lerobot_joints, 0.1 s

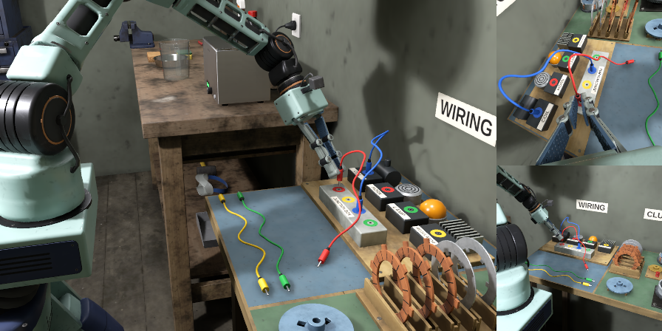R joints -62 53 -47 91 -3 45 89, 590 144 95, 33 -51 -79, -84 -55 0, 10. Torso joints 340. Base. Camera 190 -764 516, 21 90 -39, 97 -23 -1
{"j1.pos": -62.4, "j2.pos": 53.3, "j3.pos": -46.7, "j4.pos": 90.6, "j5.pos": -2.8, "j6.pos": 44.9, "j7.pos": 89.4, "grip.pos": 7, "t1.pos": 340.1, "forward.pos": 0.0, "left.pos": 0.0, "turn_left.pos": 0.0}

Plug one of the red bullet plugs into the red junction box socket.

{"j1.pos": -62.2, "j2.pos": 54.0, "j3.pos": -46.4, "j4.pos": 90.5, "j5.pos": -2.6, "j6.pos": 44.5, "j7.pos": 89.7, "grip.pos": 0, "t1.pos": 340.1, "forward.pos": 0.0, "left.pos": 0.0, "turn_left.pos": 0.0}
